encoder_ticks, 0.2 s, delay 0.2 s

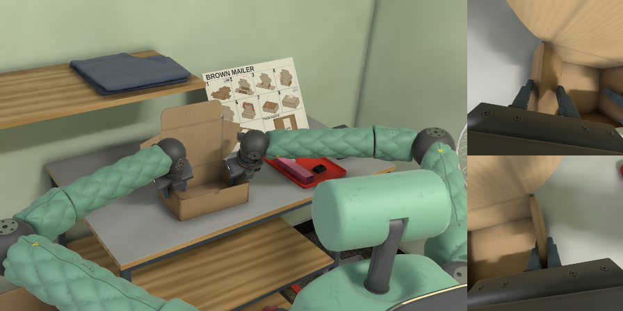R joints 101 36 -102 100 -108 68 -119, 894 -92 37, 48 7 -87, 14 -99 0, 9. L joints 95 43 -91 105 75 -69 70, 859 120 62, 44 -19 -88, 3 -97 23, 47. Torso joints 453. Base. Camera -506 529 972, 80 -35 -48, -38 -93 5
3193,2456,892,3184,816,2816,695,9,3126,2536,1015,3242,2897,1263,2849,47,453,0,0,2048

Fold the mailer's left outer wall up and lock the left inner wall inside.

3191,2457,894,3185,816,2813,698,24,3151,2472,953,3227,2804,1136,2929,46,452,0,0,2048
